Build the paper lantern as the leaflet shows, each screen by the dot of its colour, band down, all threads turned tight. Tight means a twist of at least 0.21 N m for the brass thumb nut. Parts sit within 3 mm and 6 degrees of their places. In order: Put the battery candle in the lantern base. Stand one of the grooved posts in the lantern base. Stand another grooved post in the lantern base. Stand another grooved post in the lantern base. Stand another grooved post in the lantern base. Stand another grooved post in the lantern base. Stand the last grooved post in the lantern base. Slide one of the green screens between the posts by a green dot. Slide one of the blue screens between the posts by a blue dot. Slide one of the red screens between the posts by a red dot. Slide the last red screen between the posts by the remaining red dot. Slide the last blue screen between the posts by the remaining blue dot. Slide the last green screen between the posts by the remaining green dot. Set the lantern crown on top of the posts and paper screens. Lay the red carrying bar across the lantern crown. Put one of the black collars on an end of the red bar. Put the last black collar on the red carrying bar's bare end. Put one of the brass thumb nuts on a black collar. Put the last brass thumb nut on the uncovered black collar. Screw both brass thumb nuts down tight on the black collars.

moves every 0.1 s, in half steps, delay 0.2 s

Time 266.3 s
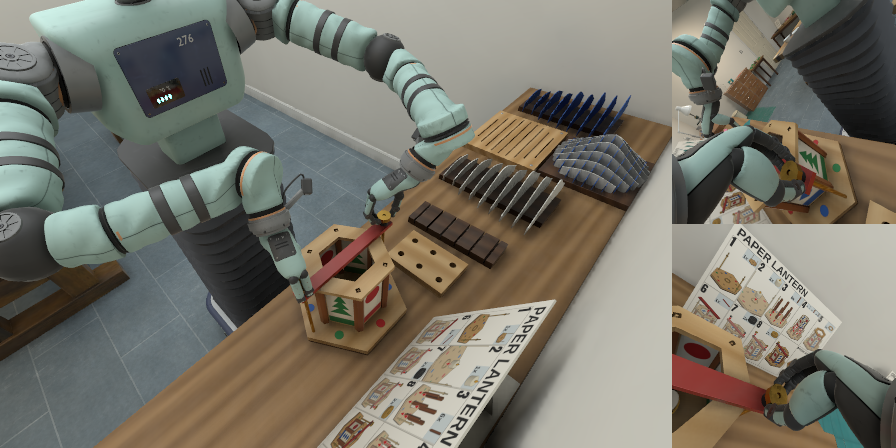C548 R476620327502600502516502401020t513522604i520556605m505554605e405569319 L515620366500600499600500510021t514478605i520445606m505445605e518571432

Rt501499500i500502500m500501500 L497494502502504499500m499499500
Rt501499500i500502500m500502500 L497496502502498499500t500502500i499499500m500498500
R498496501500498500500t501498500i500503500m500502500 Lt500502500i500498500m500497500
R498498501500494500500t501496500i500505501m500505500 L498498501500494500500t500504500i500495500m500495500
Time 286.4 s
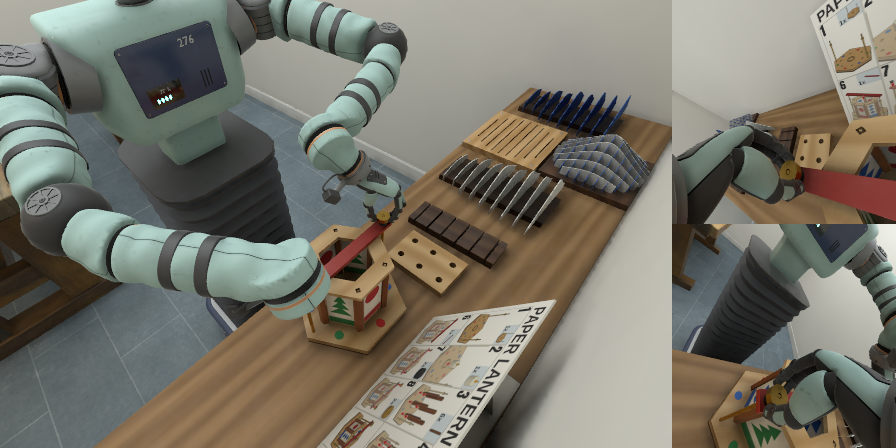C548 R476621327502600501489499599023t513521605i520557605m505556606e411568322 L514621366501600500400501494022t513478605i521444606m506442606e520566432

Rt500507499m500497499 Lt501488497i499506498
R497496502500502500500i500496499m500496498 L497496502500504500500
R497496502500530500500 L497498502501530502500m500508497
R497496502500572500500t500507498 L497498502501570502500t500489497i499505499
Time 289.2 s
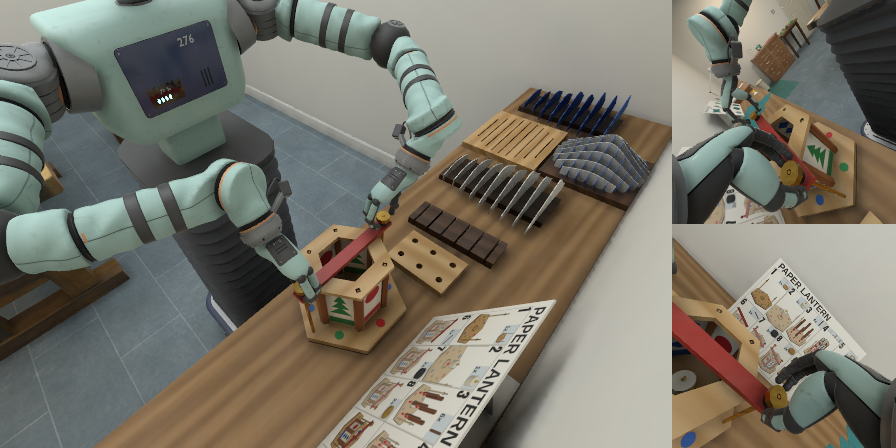C548 R476621327501600501580500440034t513516605i520563605m505563605e386567311 L515621366501600501566498575035t513485604i520438605m505437606e526568455

R497498500500396497500 L498498501498398501500t500499500
R500496497500398497500 L497496500497398500500
R502496496499398498500 L499496498497396500500
R501494502500396497500 L500496500499394498500
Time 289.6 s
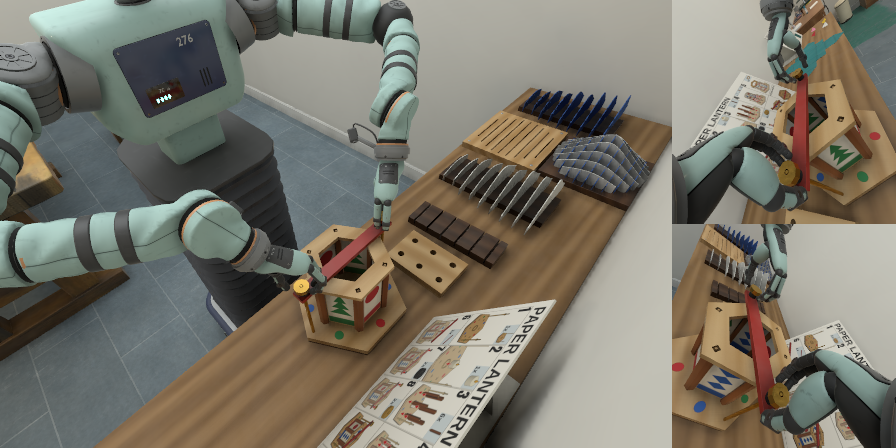C548 R475621327500600500600500505035t513516605i520563605m505563605e381564309 L514621366500600502503498600035t513485604i520437605m505437606e527563460

R500496503500392497500 L500496500499390498500
R500496503500392497500 L498496501499390498500
R500496503499392498500t500505500i500496500m500497500 L498496501500392497500t500497500i500504500m500505499
R498496504497392500500t500506500i500495500m500496500 L500496503503390498500t500495500i500505500m500506499e471486404
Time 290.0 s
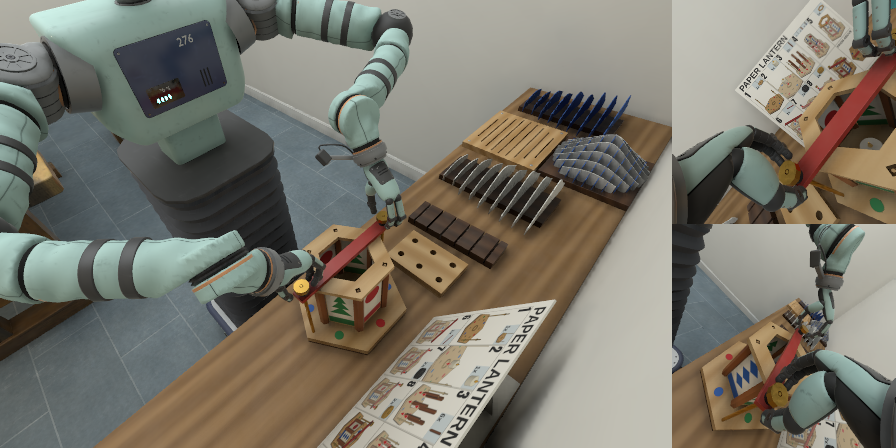C548 R475621327501600501567499574035t513516605i520563605m505563605e389568312 L514621366499600500430499572035t513485604i520437605m505437606e526567452

R499496506496404498500i500495500m500496500e596496555 L498496501503404498500
R498496504497446500500t500505500i500494500m500496500 L498494501502446496500t500496500i500505500m500505500
Rt500504500i500494500m500496500 Lt500497500i500505500m500499500
Rt500499500i500499500m500496501 Lt500497500i500505500
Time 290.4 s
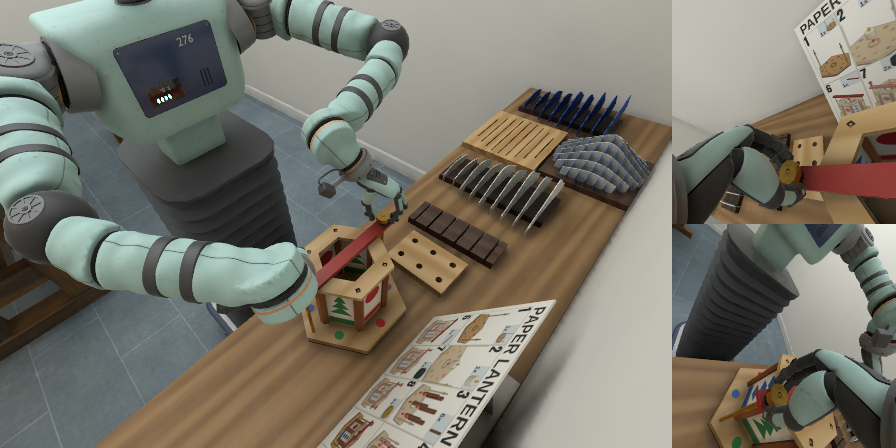C548 R476621327503600502491498600025t513521605i520558605m505559605e411569323 L515621366500600500400500498026t513480604i520442605m505441605e520564432

R497496502497500500500m500496500 Lt500499500i499501500m500501500
Rt500505499i499496499m500500499 Lt500496499i499503499m500504499
Rt501510498i499493498m500498498 Lt500492498i498505498m500506499
Lt500492498i499506498
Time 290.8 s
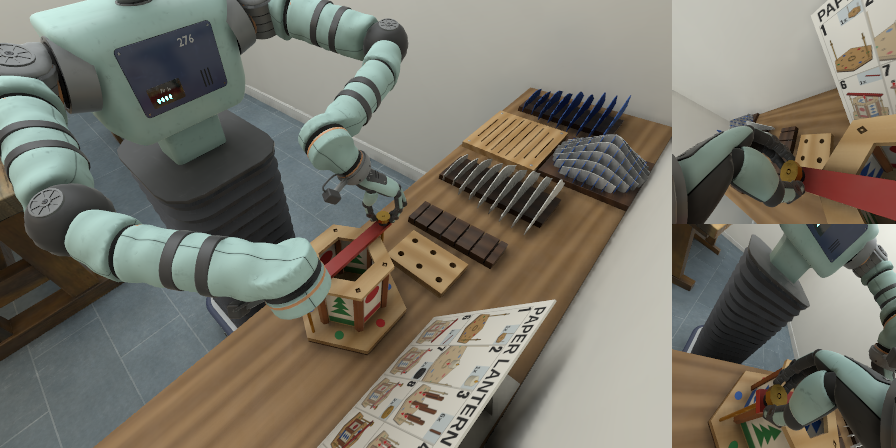C548 R476621327502600501489499599023t513520605i521557606m505556606e411569323 L515621366501600500400501495024t513479604i521443606m505442605e520564432

Rm500497499 Lt500495499i499504499m500503499
Rm500497499 Lt501495499
R496496501500502500500 L497498502500502500500
R496498501501532502500 L497498502498534501500
R496498501501574502500t501509498 L497498502500576503500
R496496501501600502500t502510497i499493498m500496499 L497498502501600502500t500494499i500505499m500503499
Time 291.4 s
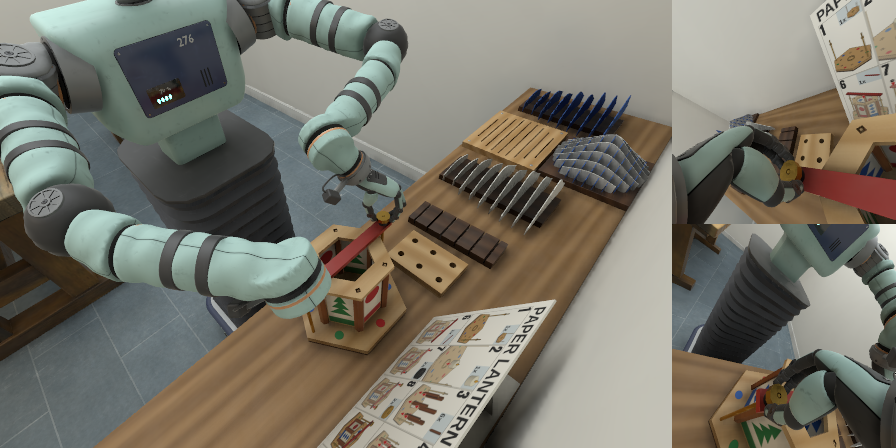C548 R476621327502600501492499600021t513523605i521556605m505556605e409569321 L515621366501600500400501499021t513478604i520443605m505444605e521565435

R496496501503606500500t502511497 L496498501500606500500t500493498m500504499
R497498500503608498500 L496498501499610498500t500492498i499506499e520494581
R497498500502608499500 L497498502498610501500
R497496500503606500500t503510498 L497498502500610503500
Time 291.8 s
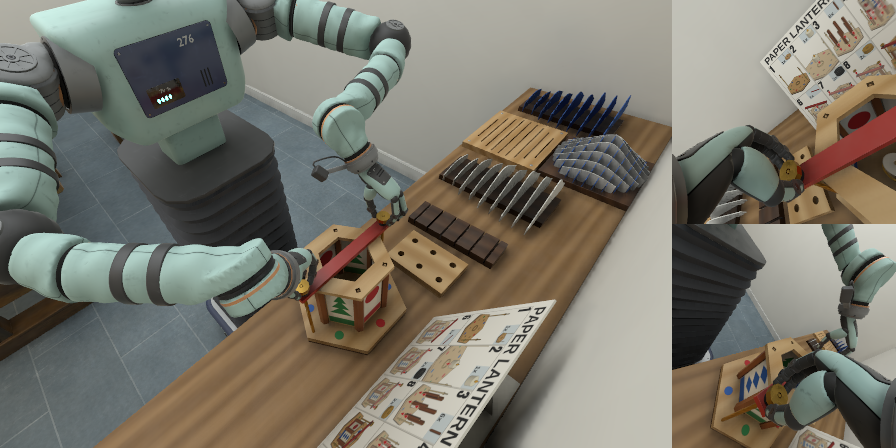C548 R476621327501600500560499580020t511523604i521556605m505556605e389571313 L514621366500600501425499566021t513477604i520444605m505444605e525568452

R497498502503604500500 L497498502500606503500i499506498
R497498502502602499500 L498498501498604501500m500505498
R497498502503600498500 L498498501498604501500
R498496501503602498500 L498496501498604501500
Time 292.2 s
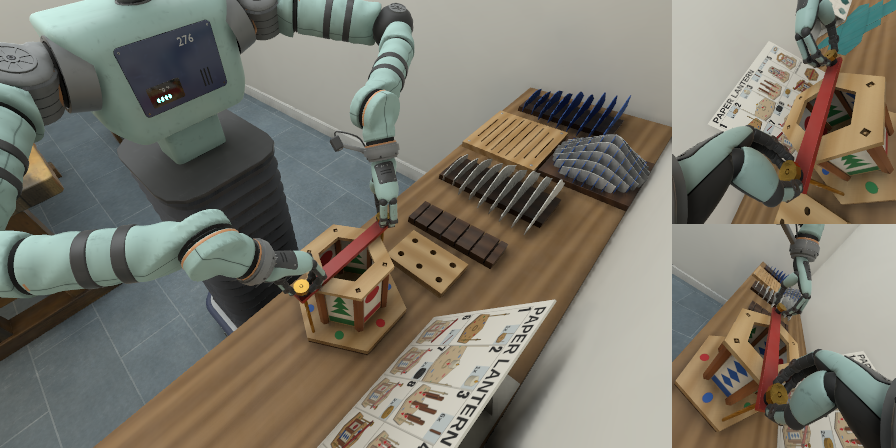C548 R476621327500600500598500522020t512523604i521556605m505556605e381566310 L514621366500600502486498599021t512477604i520443606m505443605e527564460

R498496501502606499500 L497496500498606501500
R498496501500608500500 L497496500498608501500
R498496501501608502500 L496496501498610501500
R498496501501582502500t502506499i499496500m500498500 L496496501500584500500t500496499i500503500m500502500
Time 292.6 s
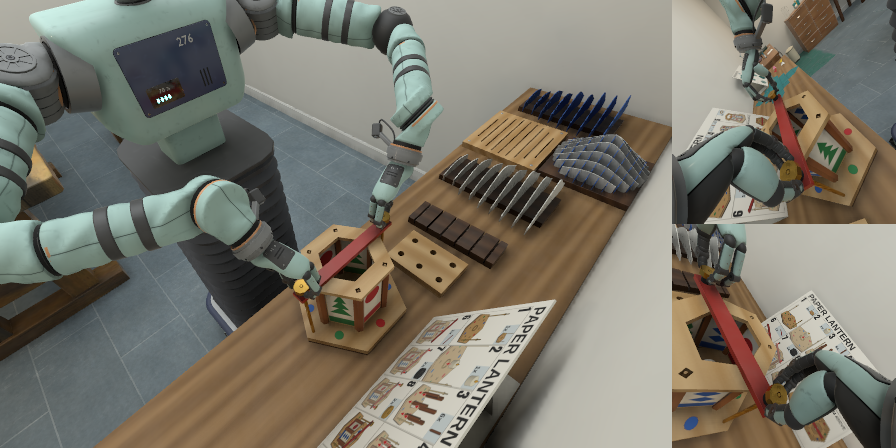C548 R475621327502600502580500439020t512523604i521556605m505555605e389569312 L515621366500600501568499573021t513478604i520444605m505444604e525568451

R498496501498538501500t500501500i500501500m500501500 L494496499500540500500t500499500i500499500m500499500
Rt501500500i500502500 L496496501502508499500t500501500
Rt501499500i500503500m500502500 Lt499501500i500498500m500498500
R498498501500498500500t501499500i500503500m500503500 L496496501502496499500t499501500i500497500m500497500
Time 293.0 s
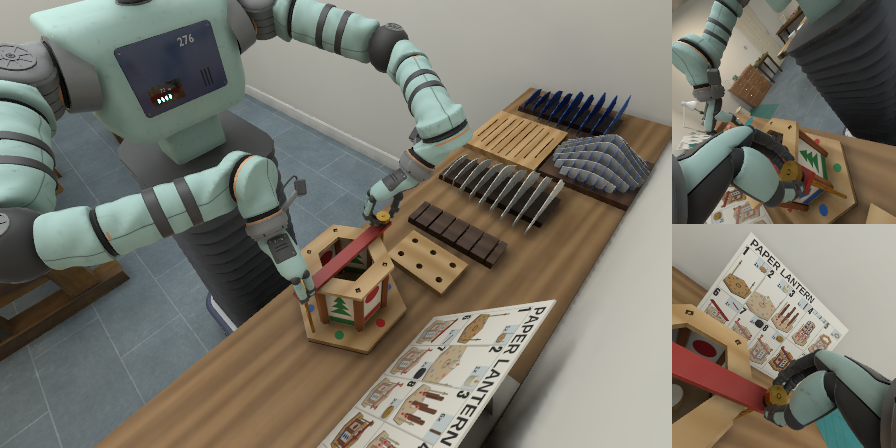C548 R476621327503600501543500410022t511521605i521556606m505556605e397570315 L515621366499600500594501533023t513479604i520443605m505444605e522569441

R498498501500496500500t501498500i500503500m500503500 Lt500502500i500497500m500497500
R497498500498474501500t501494499i500505500m500505500 L498498501499476498500t500503500i500496500m500496500
R497498500498438501500 L498498501499436498500t500503500
R497496502499410498500t500497500i499503500m500503500 L500496503500406500500
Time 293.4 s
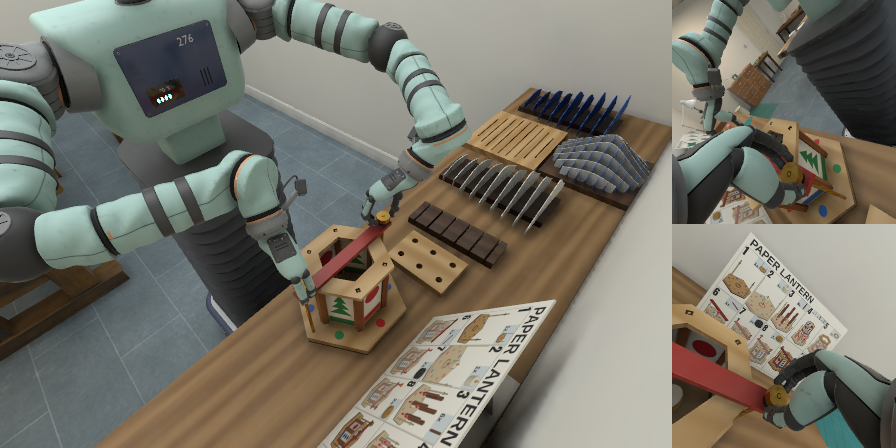C548 R476621327502600501547500412027t512519605i521559605m505559605e395570314 L514621366500600501593500537029t513482604i520440605m505441605e523569443

R497496502499396498500 L498496504499396498500i500499500m500499500
R497498502499394498500 L497498502499394498500i500499500m500499501
R497496500500396497500 L497498502499394498500
R499496498500398497500 L496498501498398501500
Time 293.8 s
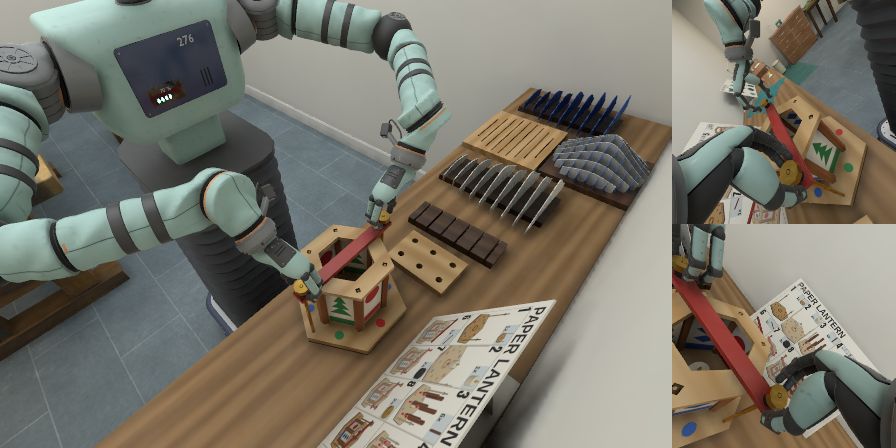C548 R476621327501600500592500461035t513515605i520563606m505563605e382568310 L515621366501600502548498588033t513484604i520438605m505438605e527565458

R500496497499398498500 L497496500498398501500m500499500
R500496497499398498500 L500496500497396500500
R501496502500396497500 L502496499496392498500
R498496504500392497500 L500496500499390498500e487514431
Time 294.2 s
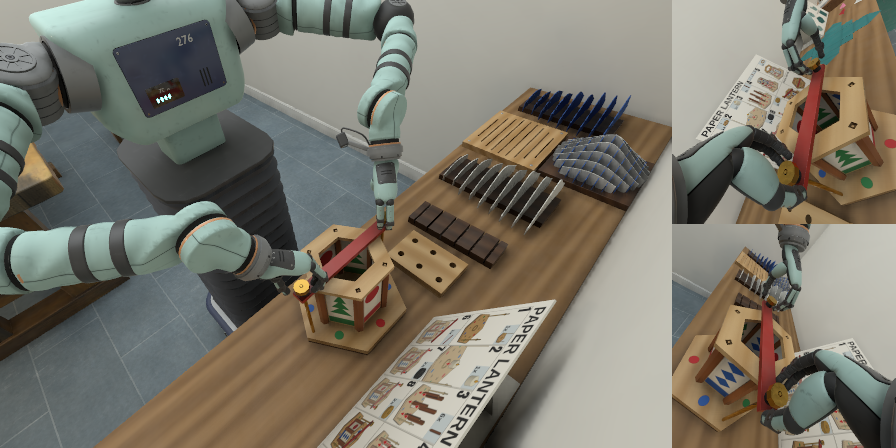C548 R475621326501600500593499536035t513515605i520563606m505563605e383567310 L514621366500600502473498596034t513484604i520437605m505437605e527563458

R498496504499392498500 L500496500500390497500
R500496503499394498500t500506500i500495500m500496500 L500496500500390497500t500495500i500504500m500505500
R500496503497394500500t500507500i500494500 L498496501502392499500i500505500e469488405
R498496504497410500500i500494500m500496500 L497496502502408499500t500495500i500505500m500505500
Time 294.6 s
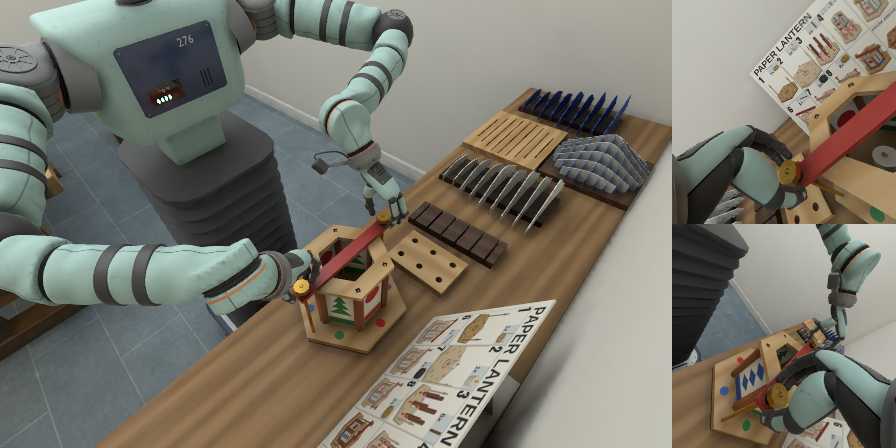C548 R476621327502600501539498592035t513516605i520563606m505563605e400570316 L514621366499600500411500546034t513484604i520437605m505437605e524565442

R498496504497450500500t500506500i500494500m500496500 L497494502503450498500t500496500i500505500m500505500
R497496502t500505500i500499500m500496501 Lt500496500i500505500m500505500
Rt500500499m500498500 Lt500496500i500503500m500503500
Rt500504498i499496499 L497496502500500500500t500498500m500502499
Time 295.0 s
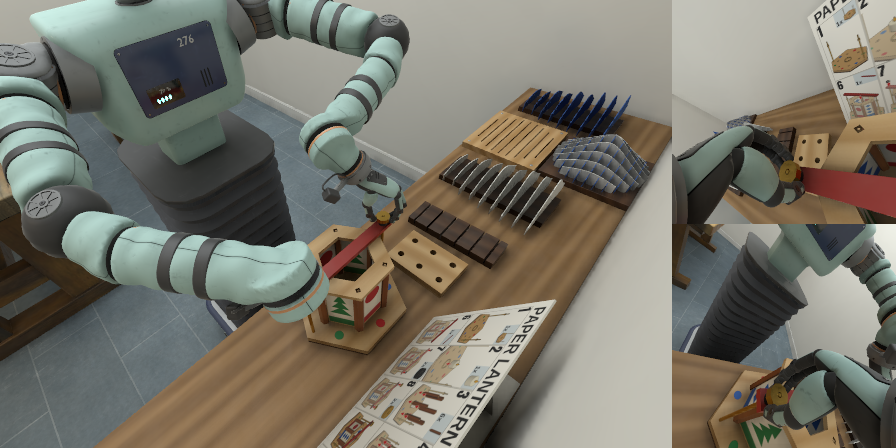C548 R476621327503600502488498599023t513522605i520557606m505558605e411568323 L514621366500600500400500495023t513478604i520443606m505442606e520562432

Rt501508497i499494498m500497498 Lt500495499i499504499m500504498
Rt501508498 Lt501491497i499506498m500506497
R497496502500518500500 L498498501500518500500t501490497
R497496502500558500500 L497498502500558500500m500506498
R497496502501592502500 L497496502500588500500
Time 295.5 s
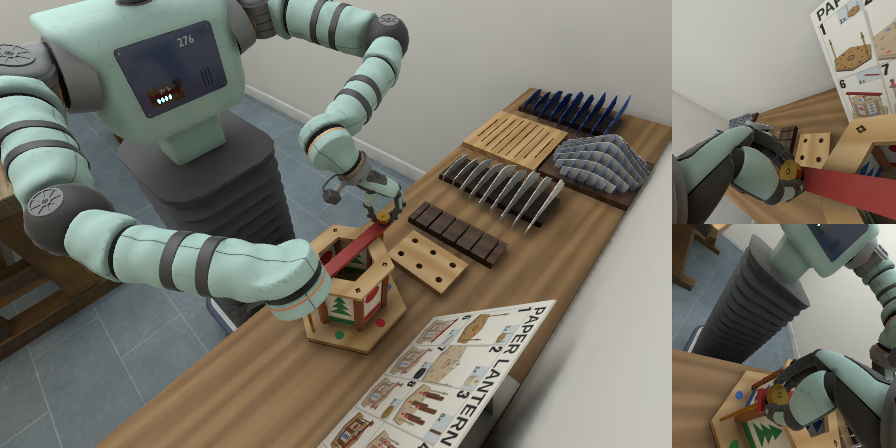C548 R476621327502600501490499600021t513523604i520556605m505557605e410569322 L514621366500600500400500497021t513477604i520444605m505443605e520562433

R497496502501604502500t500509498i499495499m500496499 L497496502500602500500t500491498
R497496500503606500500t501510498i499494499 L497496502500606500500
R497496500502608499500 L498496501498606501500
R497496500502608499500 L498496501498604501500
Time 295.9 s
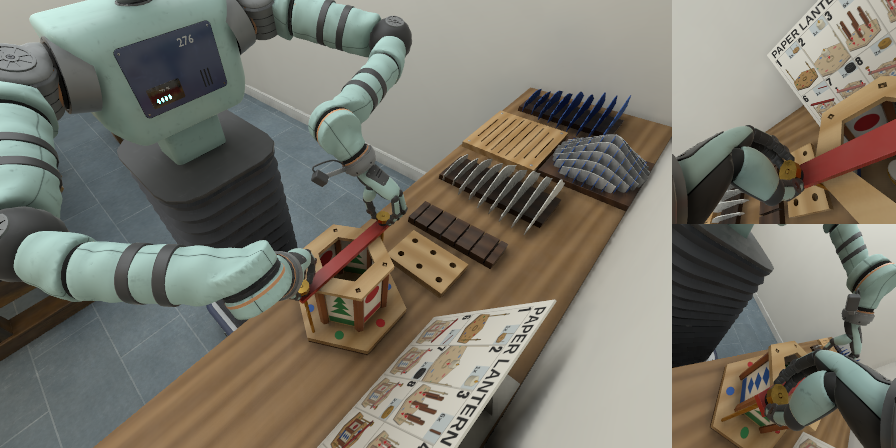C548 R476621327501600500554500584021t512523604i520556605m506557605e391571313 L514621366500600501419500558020t514476604i520444605m505443605e525566450

R498496501503604498500m499495498 L497496502500604503500
R498498501504602499500 L498498501501602502500
R497498502503602500500 L500496500498600501500
R498496501502602499500 L500496500498600501500
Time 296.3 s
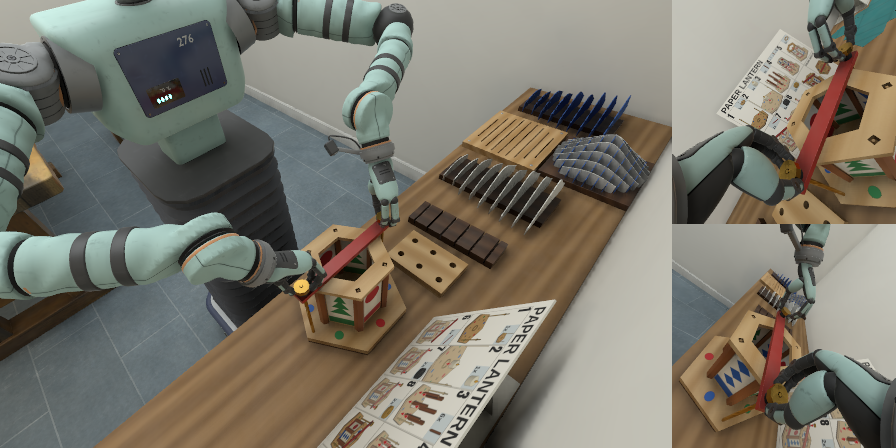C548 R475621327501600500598499520021t513523604i520556605m505557605e381565309 L514621366500600502484498599020t514476604i520444605m505443605e527563460

R499496498502604499500 L499496498498602501500
R499496498503608500500 L497496500500604503500t498491497
R499496498501608502500t501508498m500496499 L497496500500606503500
R499496498500598500500t501504499i499497499m500498499 L496496498500596500500t498493498i499503499m500503499
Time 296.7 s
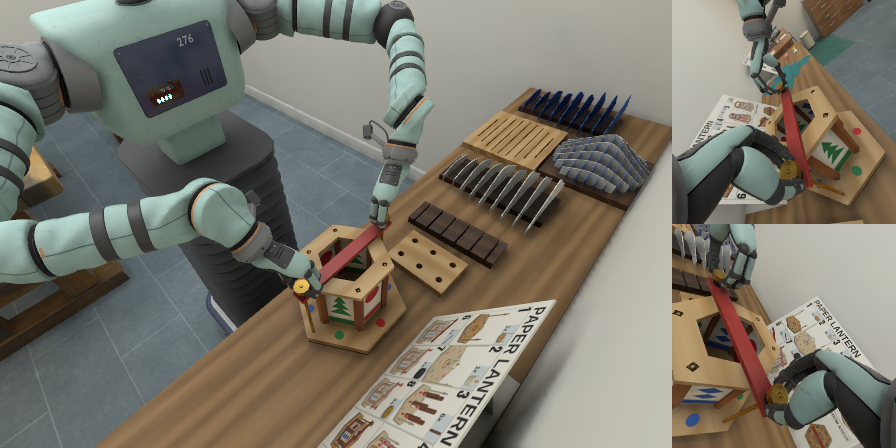C548 R475621327501600502584500446021t512524604i520556606m505557605e388568311 L515621366501600501556499583020t515477604i520444605m505444605e526566454

R497496500500558500500t501502500i500499500m501500500 L494496499500556500500t500498500i500501500m500501500
Rt501501500i500501500m500501500 Lt500501500i500499500m500499500
R496496501500500500500t502500500i500502500m500503500 Lt499501500i500498500m500498500
Rt502500500i500503500m499503500 L497496500502498499500t499501500i500498500m500497500
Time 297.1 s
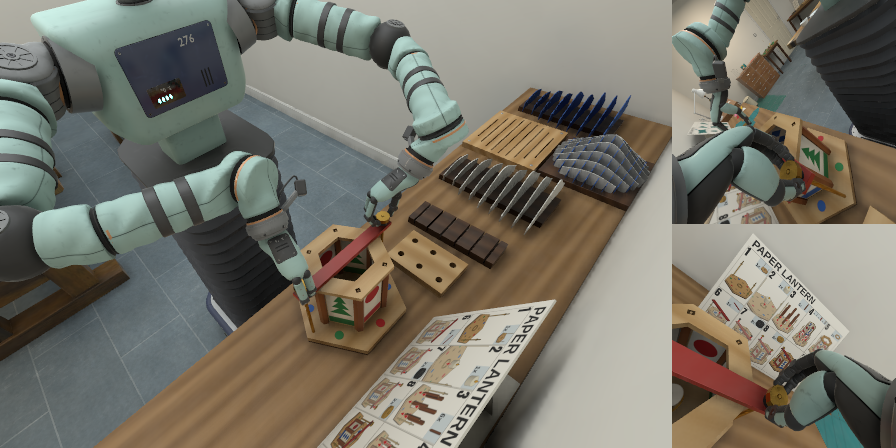C548 R476621327502600501543500410022t511521605i520556606m505557604e397569315 L515621366500600500591500542022t516478605i520444605m505444605e523568444

R498498501500498500500t501498499i500503500m500504500 L497496500500496500500t499501500i500497500m500497500
R498498501500488500500t501494500i500506500m500505501 L498496501500496500500t499505500i500495500m500494500
R498498501500454500500 L498498501500492500500t498505500i500495500
R497498500499422498500i500503500m500502500 L498498501499486498500t498504500m500497500
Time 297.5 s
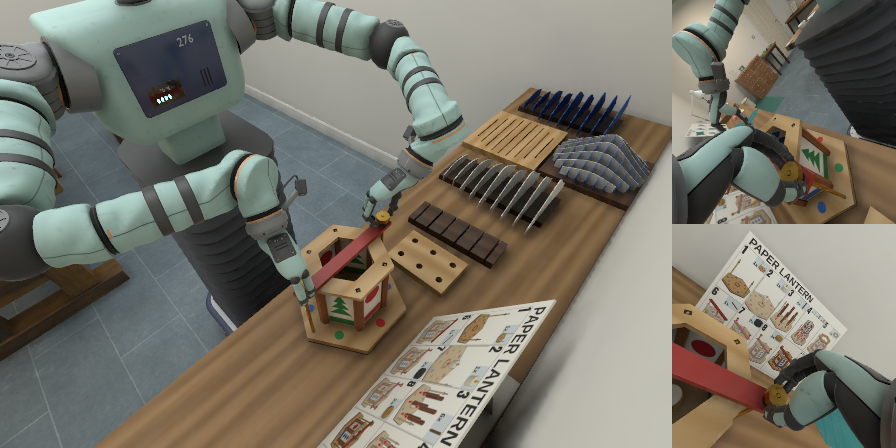C548 R476621327502600501545500411027t512520604i520560606m505561605e396569315 L514621366500600500590500544027t515481605i520441605m505441605e523568444

R496496501499404498500 L496496501499482498500t498501500
R496496501499396498500m501500500 L496496501500478500500
R496498501499394498500 L498496501500476500500
R498498501499396498500t500505500i500496500m500497501 L500498503500476500500t500495500i500503500m500503500
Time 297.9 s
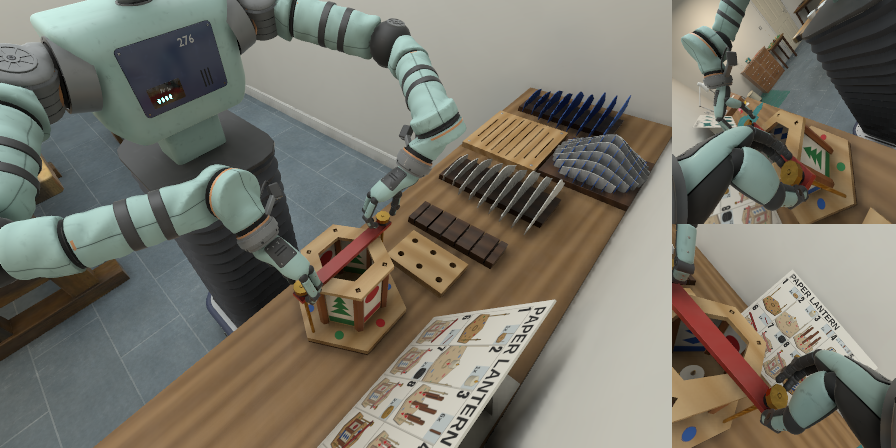C548 R476621327501600501582500442035t513516605i520563606m505563605e387569311 L514621366500600500586500552035t513485605i520437605m505437605e524568447

R500496500499396496500t500506500i500494500m500495500 L500498503500478500500t500494500i500505500m500505500e505490514
R500494500499406496500i500494500m500495500 L500498503500480500500t500494500m500505500
R501492502501444494500t500505500i500494500m500494500 L498496501500488500500t500495500i500505500m500505500
Rt500505500i500494500m500495500 Lt500500499i500505500m500505500
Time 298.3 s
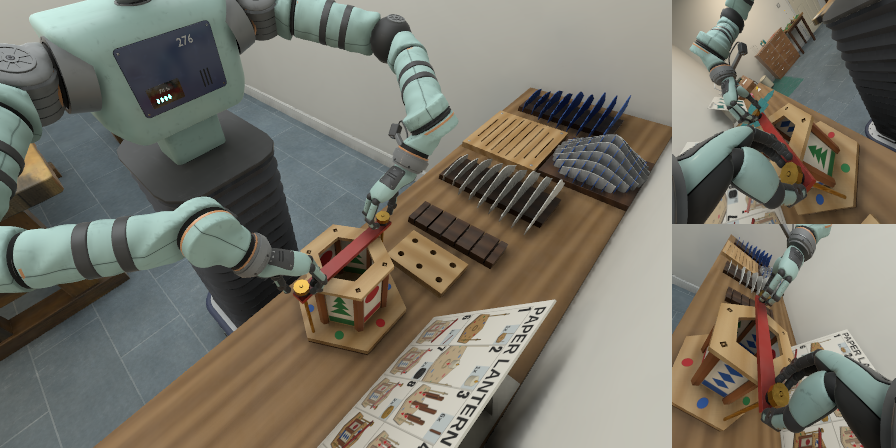C548 R475621327501600500597499526027t513520605i520559606m505560605e382566310 L514621366500600500574499567027t513480605i520441605m505440605e526566451

R498496501500496500500t500502500i499499500m500495500 Li500505500m500505500
Rt500503499i499497499m500499499 Lt500497500i500501500m500501500
Rt500507498i499495498m500497498 Lt500492499m500501499
Rt500511497i499493498m500495498 Lt501487498i499502499m500503498
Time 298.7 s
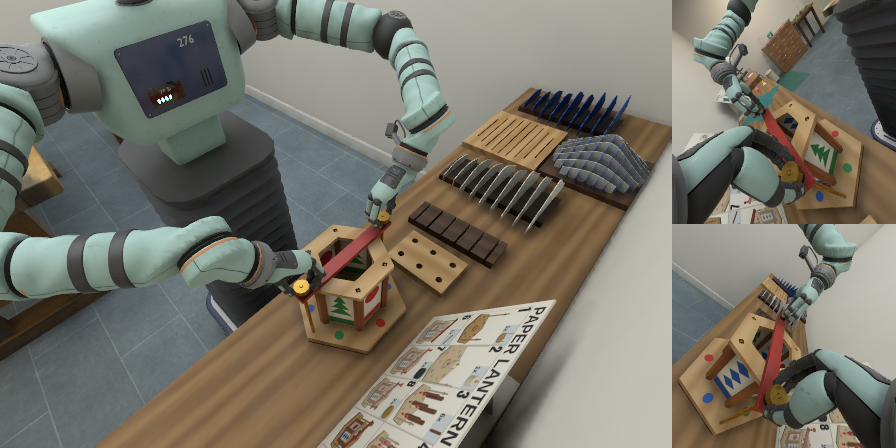C548 R476621327502600501591497541022t513521605i521556606m505556606e382566310 L514621366500600500571500570023t513480604i520444606m505444606e526566452

Ri499493498 Lt501487497i499504499m500505498
R496496501501520502500t502520494i498489497m499491497 Lt502480493i499509497m500509496
R496498501501550502500t503529488i498484495m499486494 Lt503471488i498514495m499514494
R497498502500568500500t504530487i498483494m499485493 Lt503470487i498514495m499515493
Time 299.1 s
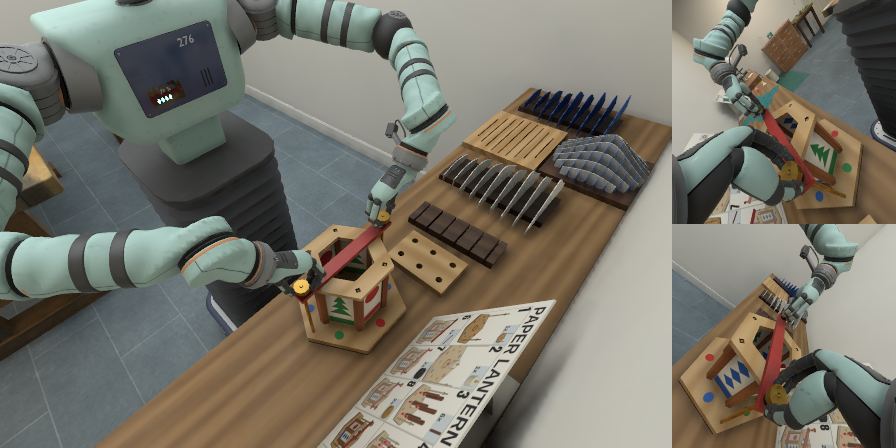C548 R476621327502600501592498540020t513523604i520556605m505556605e382566310 L515621366500600500572500570021t513478605i520444605m505444605e526566452

R497496502500574500500t506530487i497482494m500485493 Lt503469487i498515495m499516493
R498496501502556499500t508530487
R499496498502526499500t510530487m499484493
R497496500
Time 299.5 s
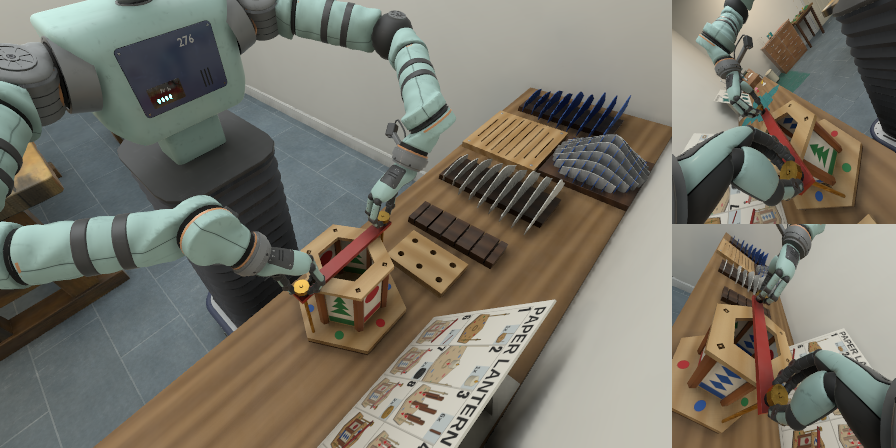C548 R476621327502600500600498493018t508524604i521554605m506555605e381564309 L515621366500600500572500570019t513476604i521446605m505445605e526566452

hold
hold
Rt511531486
R497496500500510500500
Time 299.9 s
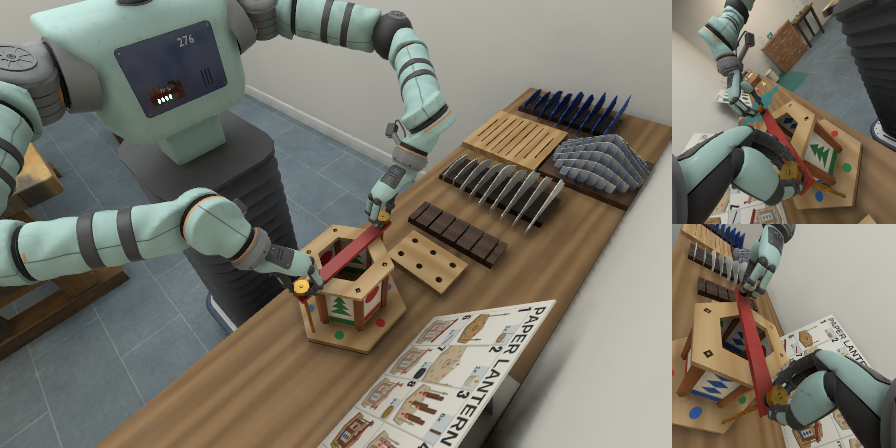C548 R476621327502600501599498487018t508524604i520554606m504554605e381564309 L515621366500600500572500570018t513477604i521447605m505445605e526566452

R497496500501548502500
R497496500501574502500
R498496501499552498500
R498496501499520498500
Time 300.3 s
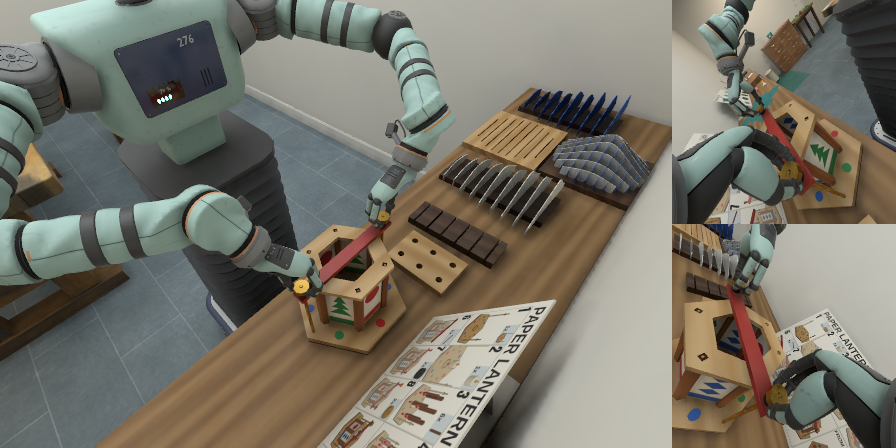C548 R476621327501600501596499472018t510524604i520555606m503554605e383565309 L515621366500600500572500570018t513477604i521447605m505445605e526566452

hold
Rt512531485i497483493
R497496500500510500500
R498496501501540502500
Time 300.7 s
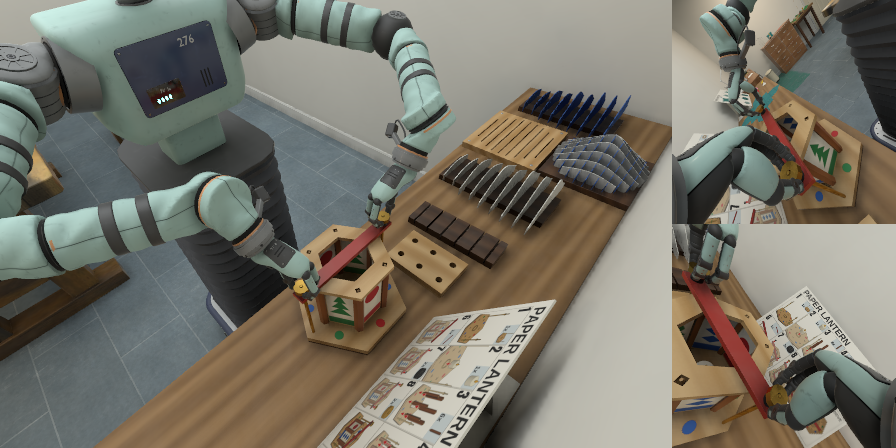C548 R476621327502600501587499451017t509524604i520554606m503554605e385566310 L515621366500600500572500570018t513477604i521447605m505445605e526566452

R498496501503564500500
R498496501500546500500
hold
Rt515532485
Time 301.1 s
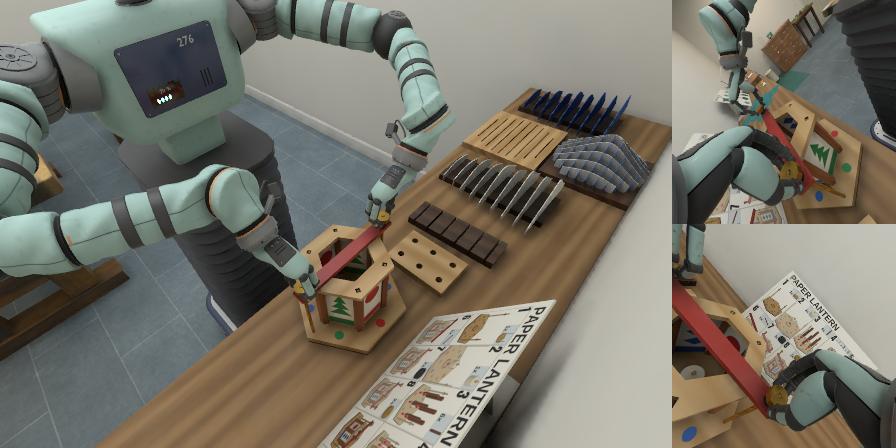C548 R476621327502600501569500427018t508524604i520554605m503554605e391567312 L515621366500600500572500570018t513477604i521447605m505445605e526566452

R497496502500502500500
hold
hold
R498496501500512500500
R498496501500522500500
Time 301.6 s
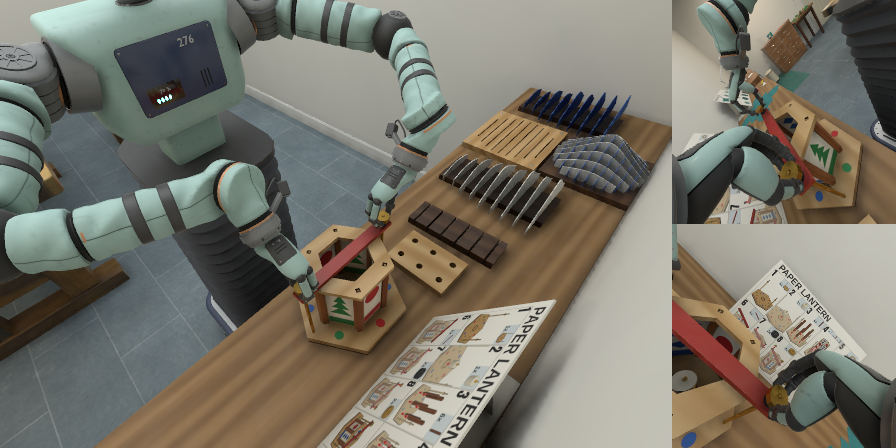C548 R476621327502600501567499426017t508524604i520554605m504554605e391567312 L515621366500600500572500570018t513477604i521447605m505445605e526566452

R500496503500518500500t517532485i497483493
hold
hold
R498496501502512499500
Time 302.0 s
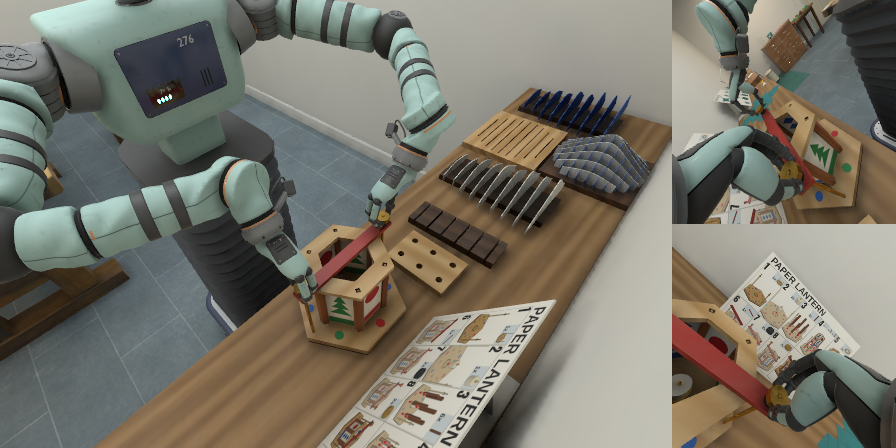C548 R476621327502600500559499419018t508524604i520553605m504554605e394568313 L515621366500600500572500570018t513477605i521447605m505445605e526566452

R498496501502520499500
R500496503500514500500
Rt517533484i497482493
hold
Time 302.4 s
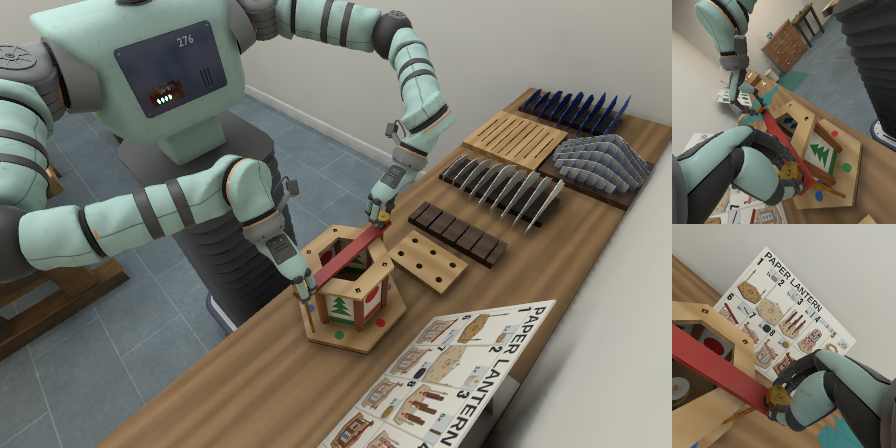C548 R476621327502600501553499415018t508524604i520554605m504554605e395568314 L515621366500600500572499570018t513477605i521447605m505445605e526566452

hold
R500496503501514502500
R501496504501522502500t518533484
hold
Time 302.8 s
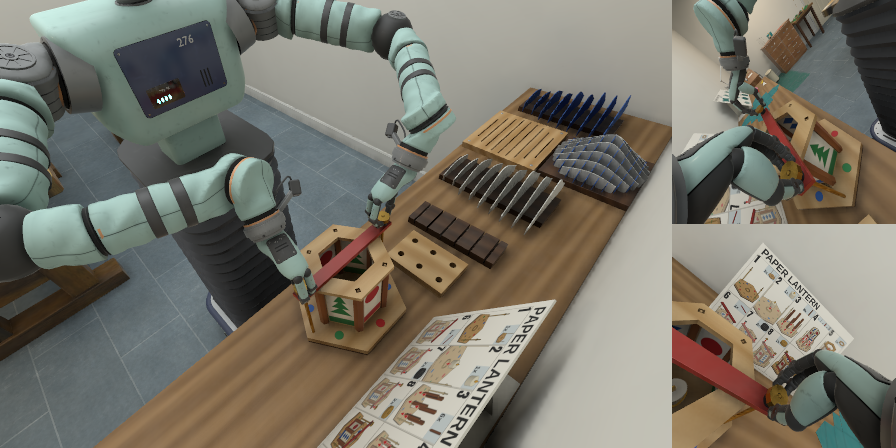C548 R476621327502600501550500413018t508524604i521554605m504554605e396568314 L514621366500600500572499570018t513477605i521447605m505445605e526566452

R501496504502506499500
Rt511531485
Rt492518491i498489496m501486494
Rt490507498m501493497 Lt505470486i496515494
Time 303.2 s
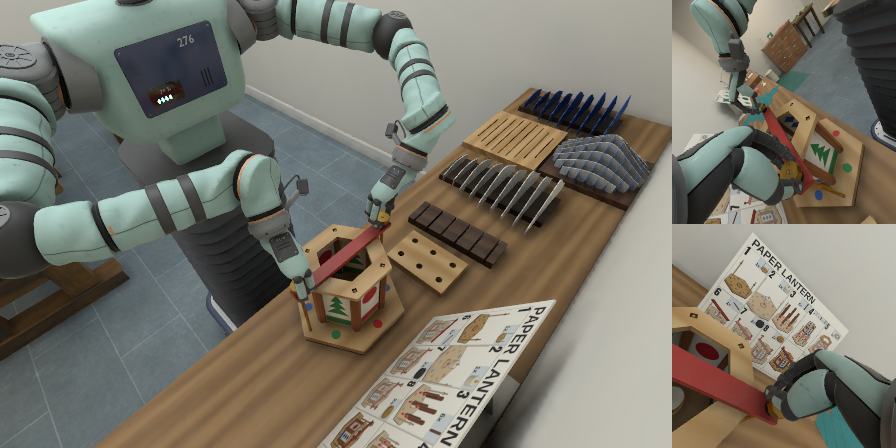C548 R476621327502600501544500410000t526544597i518544602m504547602e398568315 L514621366500600500572500570018t512476604i521446605m505444605e526566452

Ri500494498
Rt492507497i500493497m500493497
Rt492508496i500492497m499493497
Rt491509496i499492497m499492497
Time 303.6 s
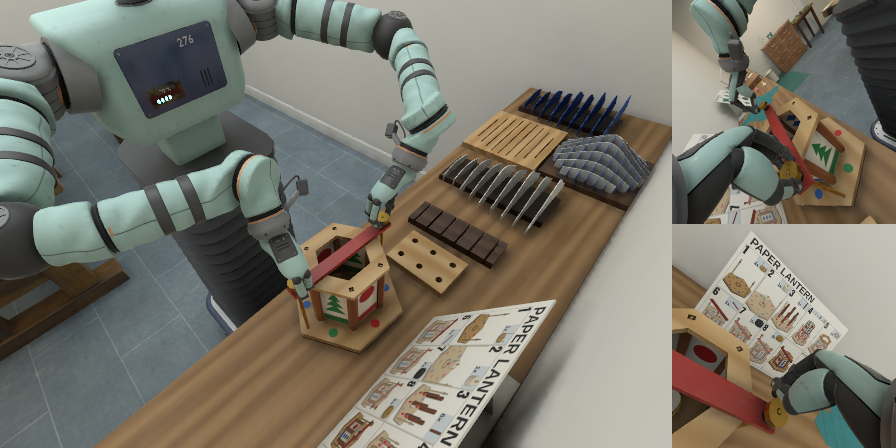C548 R476621327502600501544500410000t526547596i518541602m505543601e398568315 L514621366500600500572500570018t512476604i520446605m504444605e526566452

hold
Rt490504498i498496499m500495498 Lt504477491i498512496m500512495
Rt490497501i499499501m500499500 Lt501492498i499504499m500504499
R498496504t489489504i500502503m501503502 Lt500501500i500499500m500499500
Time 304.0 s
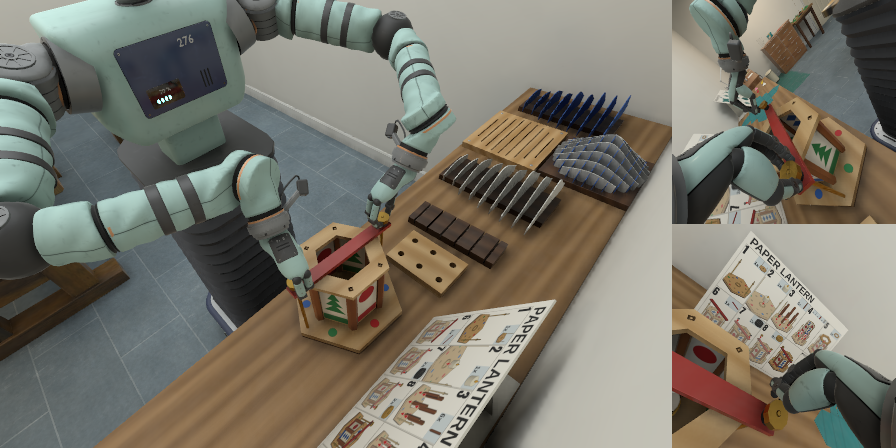C548 R476621327502600501544500410000t526547597i517541603m504541602e398568315 L514621366500600500572500570018t512476604i521446605m504444605e526566452

Rt490486504i501504503m501504502 Lt500501500i500499500m500499500
Lt500501500i500498500m500499500
Lt500502500i500498500m500498500
Lt501506500i499494500m500495500
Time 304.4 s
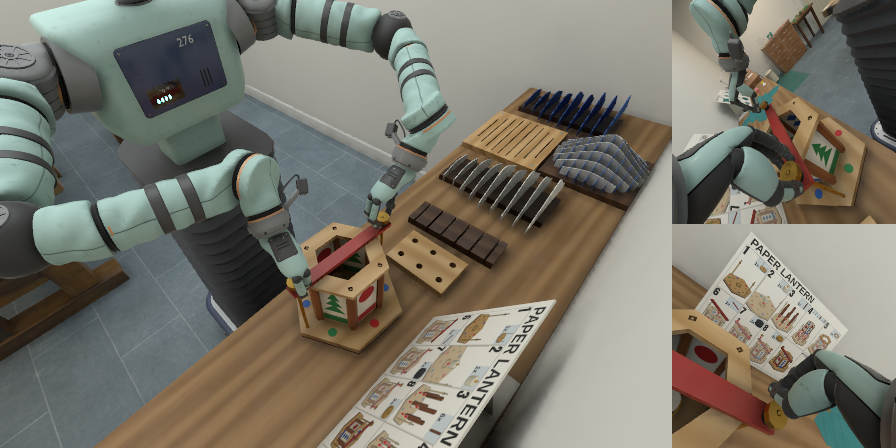C548 R476621328502600501544500410000t521537600i517544606m505545604e398567315 L514621366500600500572500570023t512478604i521444605m504442606e526566452

Rt496504499i500495499m499497499 Lt501511500i500488500m501489499
Rt498515493i498489495m499491495 Li499487499
Rt499522489i498485492m499488493 Lt500506500i499494500m501496500
Lt500502500i499500500
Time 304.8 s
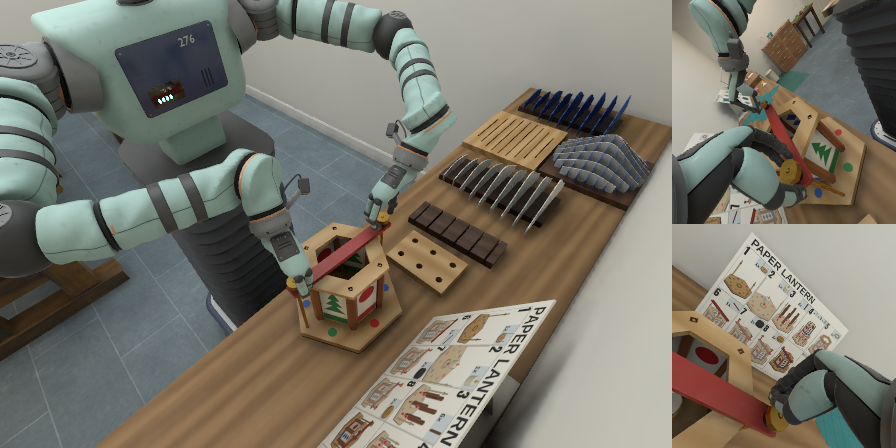C548 R477621328502600501544500410000t518538599i517544606m505543603e398567315 L515621366500600500572500570042t513487605i521433605m505433605e526566452

Rt500518491m499491495
Ri493491495 Li500502500m500501500
R497492502t502509495
R497476502t501511495i496492496
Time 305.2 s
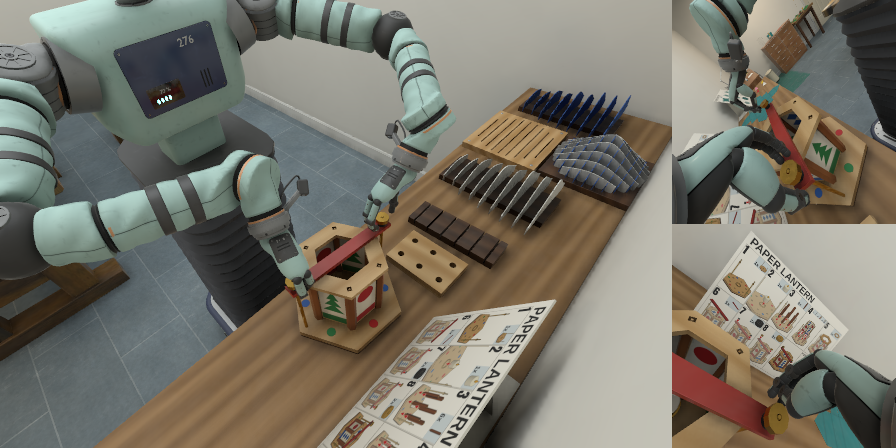C548 R476621327502600501544500410000t515548596i521538603m506539601e398568315 L514621366500600500572500570044t513489604i520432605m505432606e526566452

R497464502t502510495
R497474502t503499500i501500500m500507503
Rt501477506i503517504m501522506
Rt501466507i503527504m501528506
